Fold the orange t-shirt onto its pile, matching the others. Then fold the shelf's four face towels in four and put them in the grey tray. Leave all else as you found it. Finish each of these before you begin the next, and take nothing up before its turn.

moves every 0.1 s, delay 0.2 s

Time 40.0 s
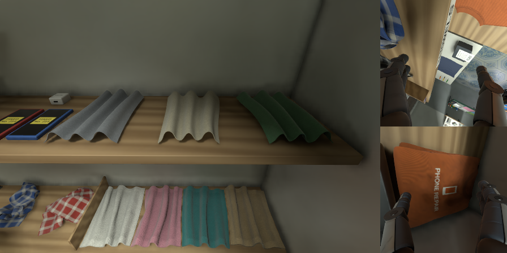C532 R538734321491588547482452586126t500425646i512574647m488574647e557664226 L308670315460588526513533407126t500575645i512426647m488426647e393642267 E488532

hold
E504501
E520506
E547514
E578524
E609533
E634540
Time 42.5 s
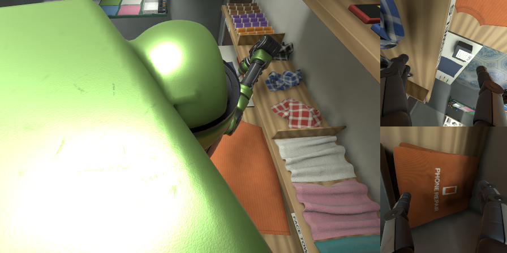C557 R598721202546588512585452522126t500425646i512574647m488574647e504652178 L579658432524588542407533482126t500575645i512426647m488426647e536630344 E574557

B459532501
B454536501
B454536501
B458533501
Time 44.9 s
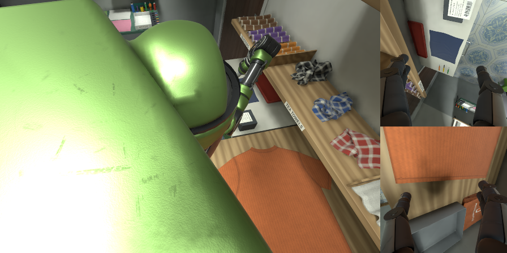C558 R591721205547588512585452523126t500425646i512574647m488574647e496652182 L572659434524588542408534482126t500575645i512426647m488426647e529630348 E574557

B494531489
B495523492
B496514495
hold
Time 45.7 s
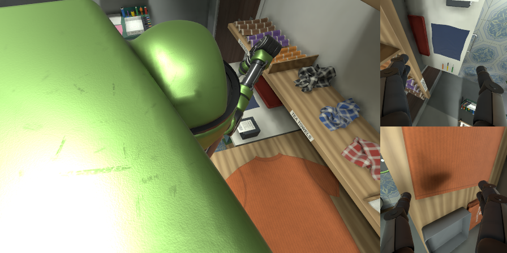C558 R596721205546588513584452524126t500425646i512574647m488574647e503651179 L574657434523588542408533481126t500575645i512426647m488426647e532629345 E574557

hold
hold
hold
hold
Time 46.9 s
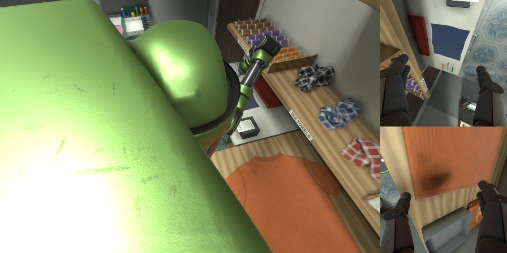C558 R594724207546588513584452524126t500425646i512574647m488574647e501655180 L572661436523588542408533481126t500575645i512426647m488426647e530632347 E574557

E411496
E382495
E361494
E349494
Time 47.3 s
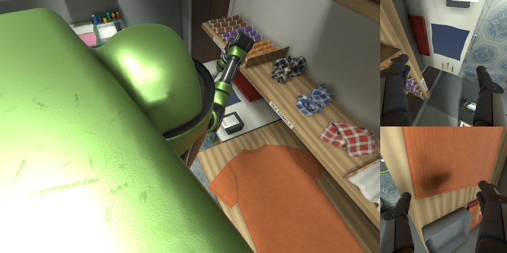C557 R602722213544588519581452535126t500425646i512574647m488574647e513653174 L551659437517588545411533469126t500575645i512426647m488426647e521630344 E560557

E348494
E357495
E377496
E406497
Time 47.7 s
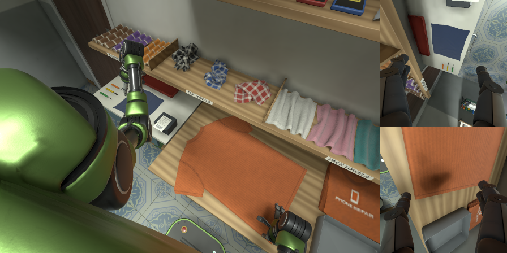C555 R593722275526588540547452574126t500425646i512574647m488574647e540652194 L424659432489588547444533424126t500575645i512426647m488426647e452630338 E524555

E441498
hold
hold
hold
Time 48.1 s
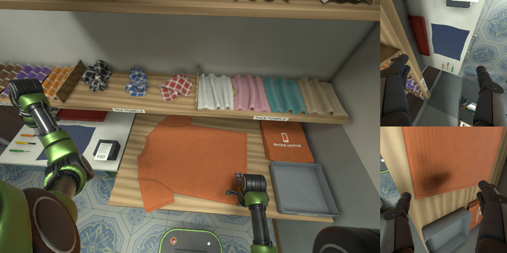C555 R559727311503588548506452588126t500425646i512574647m488574647e553657215 L336663368468588536487533407126t500575645i512426647m488426647e406635298 E501555

hold
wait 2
R502499499500502501500t500502500i500498500m500498500 L504500498499502500500t500497500i500503500m500503500
R502498499499505502500t500511500i500489500m500489500 L508501497499505500500t500489500i500511500m500511500
R503496499499509504500t500512500i500488500m500488500 L513503495498509501500t500488500i500512500m500512500
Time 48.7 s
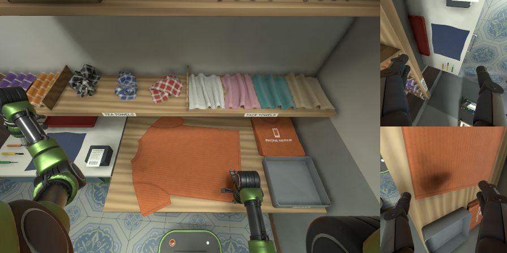C555 R554723314501588548501452588126t500426646i512573647m488573647e553654217 L328660357466588534492533406126t500574646i512427647m488427647e402632292 E500554

R504495499498513505500t500511499i500489499m500489499 L517504493497513501500t500489500i500511500m500511500
R505493499497516507500t500510499i500490499m500490499 L522506491495516501500t500489500i500511500m500511500
R505492499497519508500t500511500i500489500m500489500 L525507489494519501500t500489500i500511500m500511500
R505492498497521509500t500512500i500488500m500488500 L528509488494522501500t500489500i500511500m500511500
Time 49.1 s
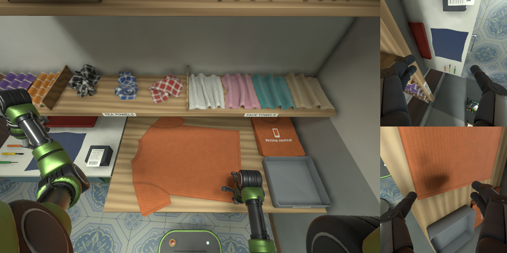C555 R555722314502589546514454588102t500440645i512559647m488559647e552654218 L333661356470589535481530407102t500560646i512441647m488441647e405635290 E500554

R505492498497523509500t500513500i500487500m500487500 L529509487494523501500t500489500i500511500m500511500
R505492498496523509500t500502500i500499500m500499500 L530510487494523501500t500489500i500511500m500511500
R505492498496523509500t500510500i500492500m500492500 L531510486493523501500i500506500m500506500
R506492498496523509500t500503500i500496500m500496500 L531510486493523501500t500499500i500502500m500502500
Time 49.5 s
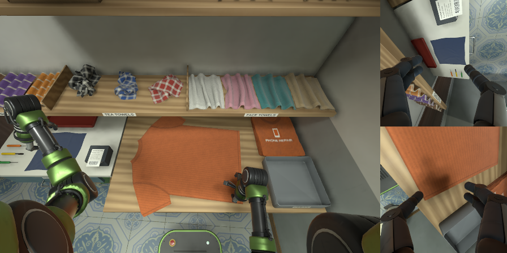C555 R556719313504591542539460583076t500453645i512546647m488546647e551654219 L342665352477591535458524412075t500547646i512455647m488455647e411641284 E500554

R506492498496523509500t500505500 L531510486493523501500t500494499i500505499m500505499
R506492499496523509500t500510499i500493500m500493500 L531511486494523501500t500481497i500515498m500515498
R505492499497522509500t500522496i500484498m500484498 L531511486494523501500t500495500i500504500m500504500
R504493499497522509500t500499500i500499500m500499500 L532511485494523501500t500504500i500497500m500497500
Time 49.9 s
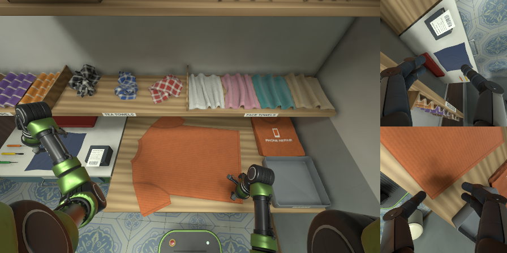C555 R558717313505593537563468571066t500459645i512541647m488541647e549655221 L351668348485593533437517424059t500538645i512462646m488462646e418647278 E500554

R504493498497523509500i500504500m500504500 L532511485494523501500t500510501i500493501m500493501
R504493498496523510500 L532511484494522501500
R504493498496523510500 L531512484494522501500
R504494498496523509500 L532512484494523502500
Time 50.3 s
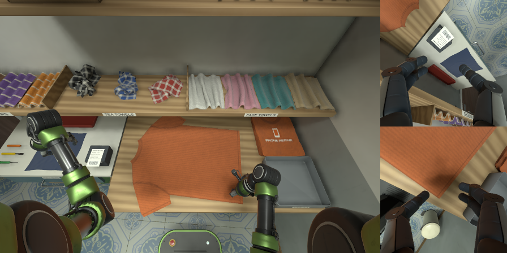C555 R559715313504595532581478554063t500459645i512539646m488539646e548655221 L361672343492595530420511442064t500541645i512460647m488460647e424651271 E500554

R504494498497523509500 L532512484493523501500
R504495498497523509500 L533512484493523501500
R504495498497523509500 L533512483494523501500
R503495498497523508500 L533513483495523501500
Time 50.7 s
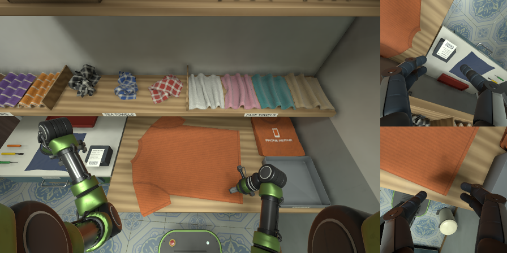C555 R560713312503596528593487535066t500458645i512540646m488540646e546655222 L370676339496597525409507460065t500542645i512459647m488459647e429653265 E500554

R503495498497523506500 L533513482496523502500
R502495498497523505500 L533513482496523502500
R502495498497524504500 L534513481497523502500
R502496498497524503500 L534513481497523502500
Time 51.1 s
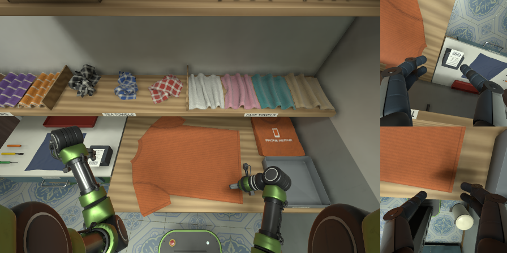C555 R561711312501597524600497507066t500458645i512540646m488540646e544654221 L382681333501598519401503487065t500542645i512459647m488459647e437656254 E500554

R502496498497525503500 L535514480497523502500
R502495498497524503500 L535514480497523502500
R502496498497524503500 L535514480498523502500
R502496497497524503500 L535514479498523502500
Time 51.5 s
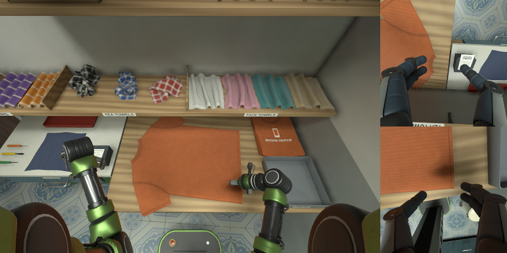C555 R561710312504598519598500480066t500458645i512540646m488540646e543654218 L392685327502599515401501513065t500542645i512459647m488459647e443657242 E500554

R502496497497525503500 L535515478498523502500
R501496498497525503500 L536515478497523502500
R501496498497524503500 L536515477497523502500
R501496498497524503500 L536516477497523502500
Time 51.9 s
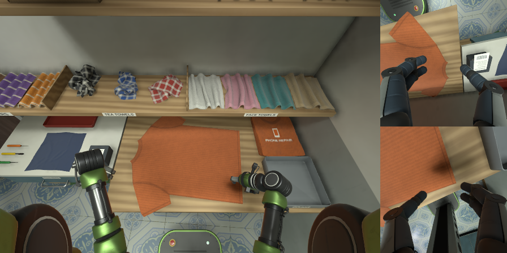C555 R562709311505599514589502454066t500458645i512540646m488540646e542653215 L404690321503599511407499538065t500542645i512459647m488459647e448656230 E500554

R502496498497524503500 L536516477498523502500
R502496498497524503500 L536516477498523502500
R502497498497524503500 L537516476498523502500
R501497498497524503500 L537516476497523502500
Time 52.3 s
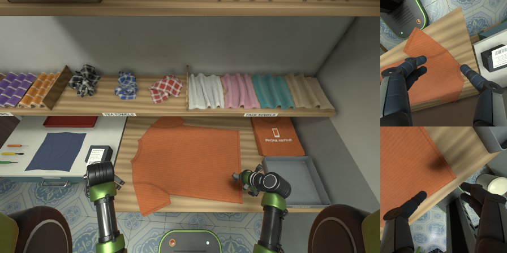C555 R562708311505599509574503432066t500458645i512540646m488540646e542652213 L415695313503600507420498560065t500542645i512459647m488459647e450653217 E500554

R501497498497525503500 L537516475497523502500
R501498498497525503500 L537517475497523501500
R501498498497524503500 L537517475497523501500
R500498498497522503500 L534516477498521501500
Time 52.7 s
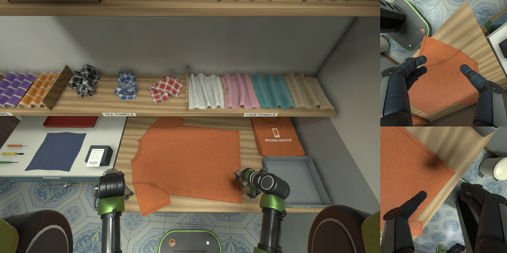C555 R563707310503600505553502415066t500458645i512540646m488540646e542651211 L427700306501600503438498578065t500542645i512459647m488459647e448649205 E500554

R500498498497519502500 L529513480498518501500
R500499499498515502500 L523511484499514501500
R500499499498511501500 L517508488499511501500
R500500500499507501500 L511505492
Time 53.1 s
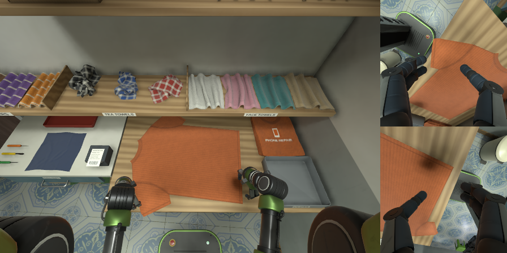C555 R563707310501600501534501406066t500458645i512540646m488540646e543651210 L436705300500600501454499589065t500542645i512459647m488459647e442645198 E500554

hold
hold
hold
hold
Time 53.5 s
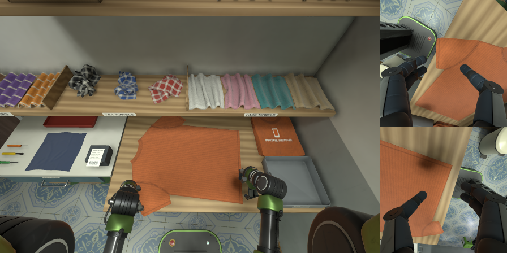C555 R563707310500600500526500404066t500458645i512540646m488540646e544651210 L439706297500600500461500592065t500542645i512459647m488459647e438644195 E500554

R500501499 L500501500
R500506499e500506500 L500506500e501507501
R500513499e500514500 L500514500e501514501
R500522500e500522500 L500522500e500522501
R500529500e500526500 L500529500e500526501
R500533500e500528500 L500532500e500528501
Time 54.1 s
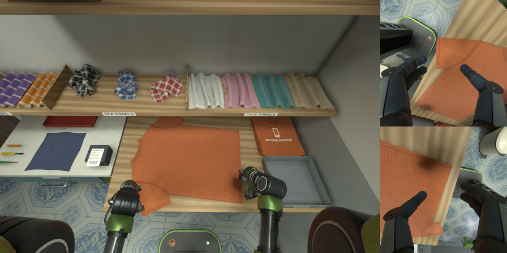C555 R563708310500600500526500404066t500458645i512540646m488540646e544653210 L439708297500600500461500592065t500542645i512459647m488459647e438646195 E500554

R500533500e500528500 L500533500e500529501
R500530500e500528500 L500531500e500529501
R500529500e500528500 L500529500e500528500
R500526500e500528500 L500526500e500528500
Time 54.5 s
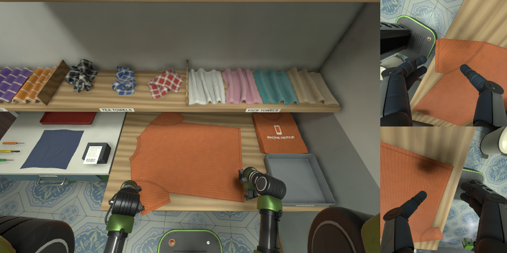C554 R563707308500600500529500404066t500458645i512540646m488540646e547650207 L440707292500600500459500591065t500542645i512459647m488459647e441643191 E500554

R500527500e500528500 L500527500e500528500
R501527500e500528500 L500527499e500528500
R501527499e500528500 L500528499e500528500
R500528499e500528500 L500528499e500528500
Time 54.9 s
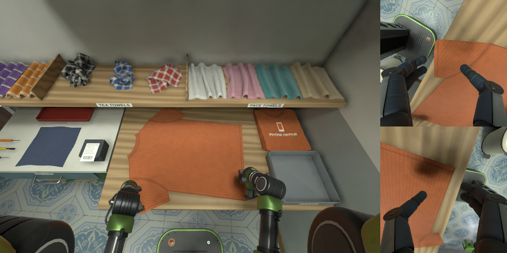C555 R566711315500600500528500404066t500458645i512540646m488540646e549655215 L443711301500600500460500592065t500542645i512459647m488459647e443647199 E500554

R500527499e500528500 L501527500e500529500
R500526500e500528500 L500525500e500529500
R500520500e500528500 L500520500e500528500
R500513500 L500513500
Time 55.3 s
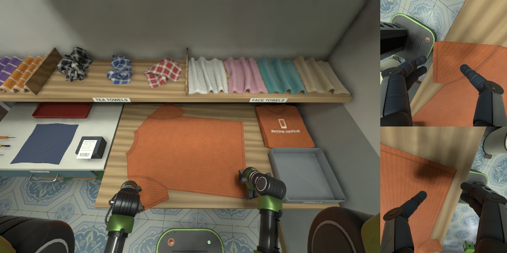C554 R558710311500600500527500404066t500458645i512540646m488540646e539654211 L434710298500600500461500592065t500542645i512459647m488459647e434647196 E500554

hold
hold
hold
hold
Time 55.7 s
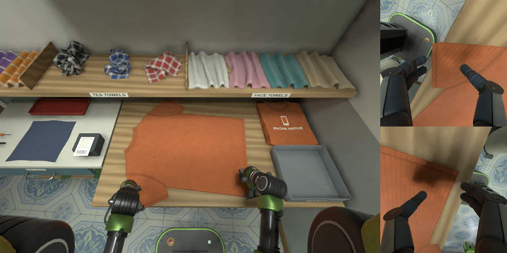C555 R566707313500600500528500404066t500458645i512540646m488540646e548652213 L442707298500600500459499591065t500542645i512459647m488459647e443645196 E500554

hold
R500502501t500505500i500495500m500495500 L500502502t500495500i500505500m500505500
R501504501 L499504505
R501507502500501500500t500505500i500495500m500495500 L498507509t500495500i500505500m500505500
R501510503500502500500t500505500i500495500m500495500 L497510512t500496500
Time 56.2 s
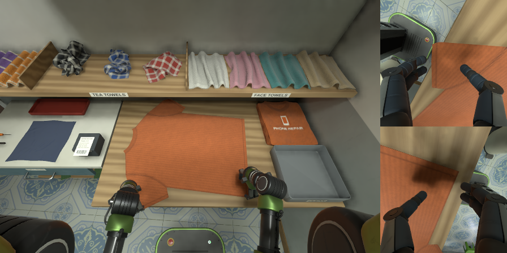C555 R566708313500600500528500404062t500460645i512539646m488539646e548652213 L442707299500600500459500591061t500540645i512461647m488461647e443645197 E500554

R501514504500503500500t500505500i500495500m500495500 L497515513499501500500t500488498i500509499m500509499
R501517504500503500500t500503500i500498500m500498500 L497518513t500496499i500504499m500504499
R501520503500503500500t500514497i500490498m500490498 L498520512t500502500i500499500m500499500
R501521503500503500500t500505499i500496500m500496500 L498521509i500497500m500497500
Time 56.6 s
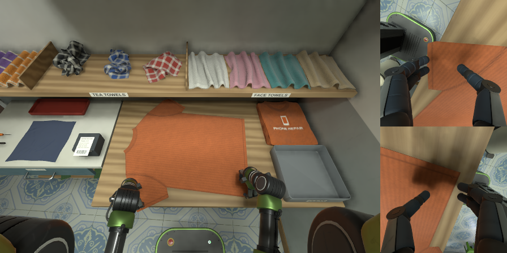C555 R566711314500600500526500403050t500466646i512533646m488533646e549652214 L442711302500600500460500592046t500531645i512468646m488468646e445647201 E500554

R501520501t500513497i500489498m500489498 L499520505
R500518500t500494501i500503501m500503501 L499518502i500499500m500499500
R500514500 L500514500
R500511500t500492502 L500511500
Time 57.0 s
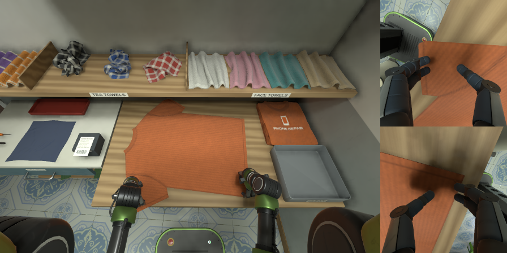C555 R566717315500600500523500403032t500476643i512525645m488525645e549652215 L441718305500600499460501592052t500535645i512466646m488466646e446649204 E500554

hold
hold
hold
L500500500500500499500
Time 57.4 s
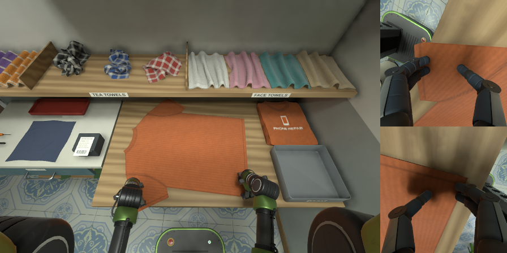C555 R566721315500600500523500403045t500468645i512530646m488530646e550653215 L441721305500600499460500592052t500535645i512466646m488466646e446649205 E500554

hold
hold
hold
hold
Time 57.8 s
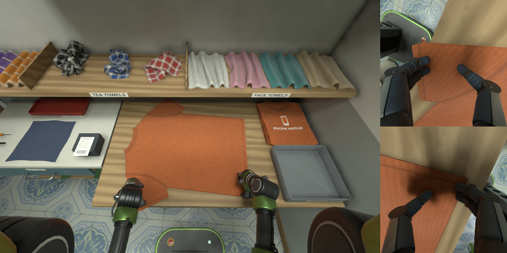C555 R567721315500600500523500403046t500468645i512530646m488531646e550653215 L441721305500600499460501592052t500535645i512466646m488466646e446649205 E500554

R500501499 L500501499
R500502499 L500502499
R500503499
R500503500
R500503500
L500502500
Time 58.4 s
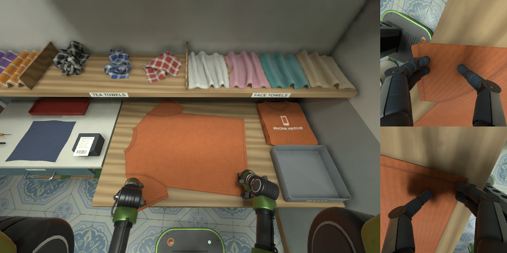C555 R566721315500600500523500403045t500468645i512530646m488531646e549653215 L441721305501600500460501592052t500535645i512466646m488466646e446649205 E500554

Rm500501500
R500502499t500499500i500501501 Lt500500501i500499501m500499501
hold
hold
Ri500502501m500501501
Lt500501500
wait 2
R500502500t500505500i500496500m500495500 Lt500495500i500505500m500505500
R499502501i500495500 L500503501
R499502503m500495500 L499502502t500495500i500506500m500506500
R499502504t500505500i500495500m500495500 L499502503t500495500i500506500m500506500
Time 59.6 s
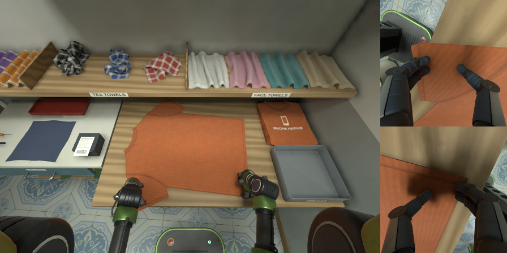C555 R567721315500600500523500403043t500469645i512529647m488529647e550653216 L441721305501600500460501592050t500534646i512467647m488467647e446649205 E500554

R499502504t500505500i500495500m500495500 L499502503t500494500i500506500m500506500
R499502504t500505500i500495500m500495500 L499502503i500506500m500506500
R499502504500501500500t500505500i500495500m500495500 L499502503t500494500i500506500m500506500
R499502504t500505500i500496500m500495500 L498502502t500494500i500506500m500506500
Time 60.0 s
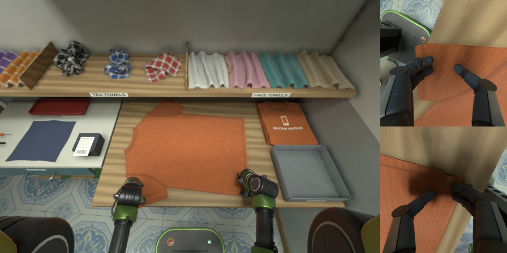C555 R566721317500600500523500403031t500475645i512523646m488523647e550653217 L441721307500600500460500592036t500527646i512474647m488474647e447649206 E500554

R499502504t500505500i500496500m500495500 L498503502i500506500m500506500
R499502503t500505500i500496500m500495500 L498502503t500494500i500506500m500506500
R499502503t500505500i500496500m500495500 L499502503t500494500i500505500m500505500
R499502503t500505500i500496500m500495500 L499502503i500505500m500505500
